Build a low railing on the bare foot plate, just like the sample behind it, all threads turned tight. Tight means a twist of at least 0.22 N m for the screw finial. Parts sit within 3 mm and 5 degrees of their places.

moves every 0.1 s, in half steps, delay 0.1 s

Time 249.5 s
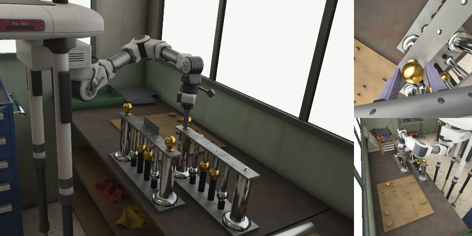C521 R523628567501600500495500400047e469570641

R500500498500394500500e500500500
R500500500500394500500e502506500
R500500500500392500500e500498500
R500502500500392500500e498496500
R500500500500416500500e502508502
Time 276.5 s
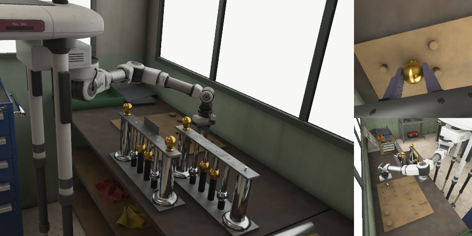C521 R549678643500600501415501447036e460603653

R502440490500490500500
R505418472500472500500
R508420447500458500500
R511438419500448500500
R514458401500446500500
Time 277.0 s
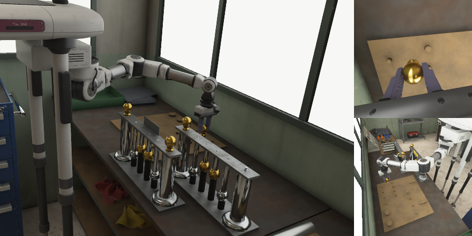C521 R550662637501600501426501433036e460594652

R515464395500444500500
R515464397500444500500
R515464397498444500500
R515464395498444500500
R515464397500444500500
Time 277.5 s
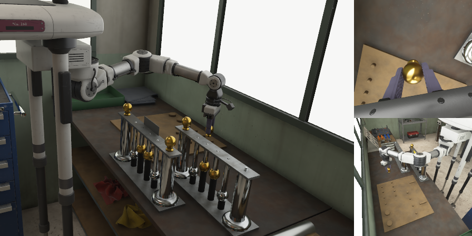C521 R554652610501600501468501405036e469587645

R515464397500444500500
R515464397500444500500
R515464395500444500500
R515464395500444500500
R515464397500446498500
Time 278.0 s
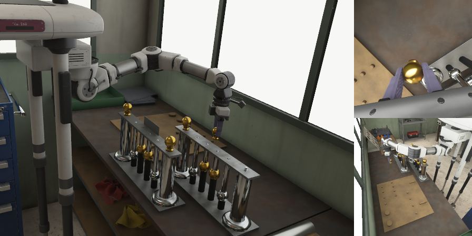C521 R557643585501600501513500401036e482580633

R513464397500446498500
R515464397498444500500
R515464397498444500500
R515464397500444500500
R515464397500444500500
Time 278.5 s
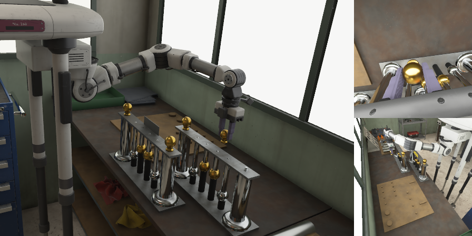C521 R561633554501600500564499423036e492573615

R515464397500444500500
R515464397500444500500
R515464395500444498500
R513464397500444498500
R513472397500446500500
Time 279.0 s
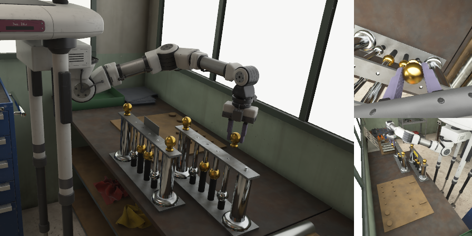C521 R565623526501600500593499464036e500569591

R515482395500446500500
R516496393500446500500
R515506397500448498500
R512510411500454498500
R511508427498464498500
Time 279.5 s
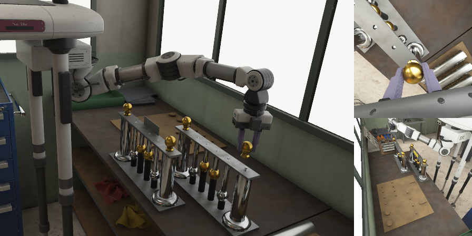C521 R568620498500600500599500513036e502572560

R509508453498476500500
hold
R502500498
R502498502500500498500
R500498500
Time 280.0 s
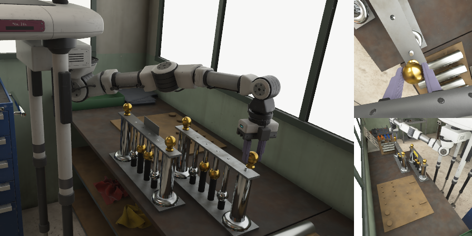C521 R570621488501600499595500532036e500577545

hold
hold
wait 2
R500502500
hold
hold
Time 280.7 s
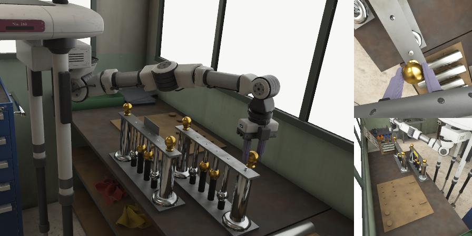C521 R570621488501600499595499532036e500576545

hold
R496502511
R492506523502500500500
R491510527
R492512519
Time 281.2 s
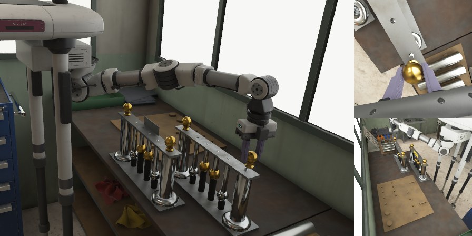C521 R569622490502600500595498532036e501575550

R496514509
R499512504
R500512500
R500512500
R500508500
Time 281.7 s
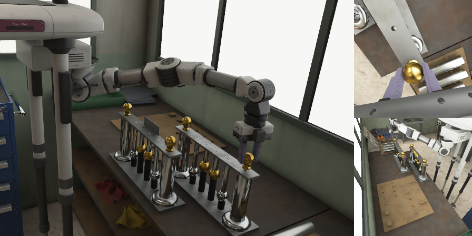C521 R568626493501600500595499532036e502575555

hold
R500502500
hold
R500502500500506500500
R500502500500544500500
R500502500500586500500
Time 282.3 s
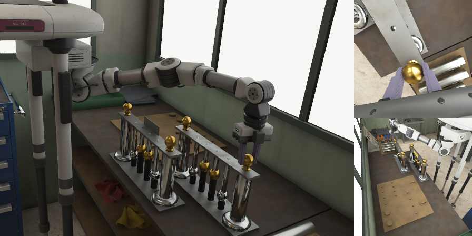C521 R568626493501600500595499530036e502576555

R500502500500606500500
R500502500500610502500
R500502500500610502500
R498502500500610500500
R498502500502610500500
